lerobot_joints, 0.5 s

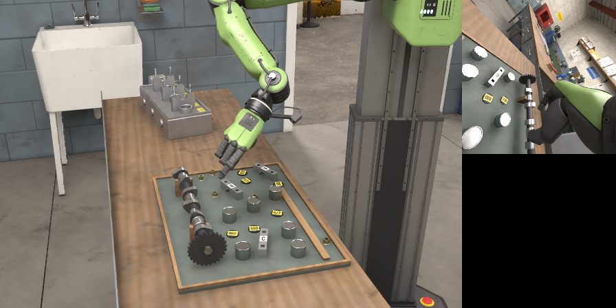R joints -43 81 121 -64 76, 359 -497 997, -2 -46 -89, 95 -29 13, 28, tips 15 17 124, 15 77 125, 6 43 74, -10 40 66. Torso joints 841. Base. Camera 1464 -444 1562, -90 -4 -43, -3 100 -1
{"j1.pos": -43.0, "j2.pos": 81.5, "j3.pos": 120.6, "j4.pos": -64.0, "j5.pos": 76.4, "grip.pos": 30, "thumb_x.pos": 15.2, "thumb_y.pos": 16.6, "thumb_z.pos": 124.4, "index_x.pos": 15.2, "index_y.pos": 76.8, "index_z.pos": 125.1, "middle_x.pos": 6.1, "middle_y.pos": 43.5, "middle_z.pos": 74.3, "ring_x.pos": -10.1, "ring_y.pos": 40.5, "ring_z.pos": 66.1, "t1.pos": 841.2, "forward.pos": 0.0, "left.pos": 0.0, "turn_left.pos": 0.0}

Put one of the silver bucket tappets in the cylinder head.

{"j1.pos": -52.9, "j2.pos": 94.9, "j3.pos": 119.5, "j4.pos": -58.3, "j5.pos": 90.1, "grip.pos": 30, "thumb_x.pos": 15.2, "thumb_y.pos": 16.1, "thumb_z.pos": 125.0, "index_x.pos": 15.1, "index_y.pos": 76.9, "index_z.pos": 125.2, "middle_x.pos": 6.1, "middle_y.pos": 43.5, "middle_z.pos": 74.7, "ring_x.pos": -9.3, "ring_y.pos": 40.5, "ring_z.pos": 66.2, "t1.pos": 840.2, "forward.pos": 0.0, "left.pos": 0.0, "turn_left.pos": 0.0}
